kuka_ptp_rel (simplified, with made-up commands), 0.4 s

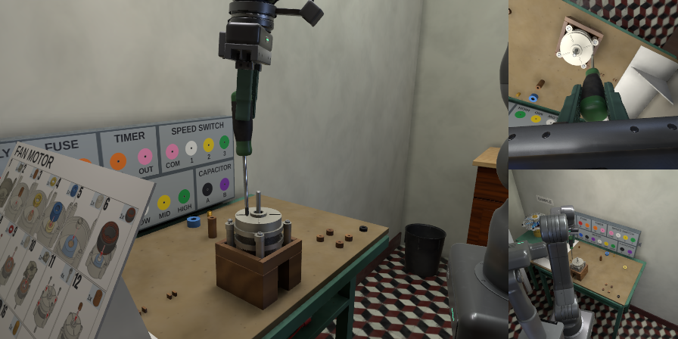R joints -23 17 86 0 72 10, 490 111 336, 8 3 -100, -23 97 1, 29. Torso joints 503. Base. Camera 243 608 381, 41 -88 -24, -91 -42 -1

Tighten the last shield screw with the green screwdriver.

PTP_REL {A1 3.39, A2 3.11, A3 -4.65, A4 3.67, A5 3.71, A6 -54.13}
GRIP(19.1)
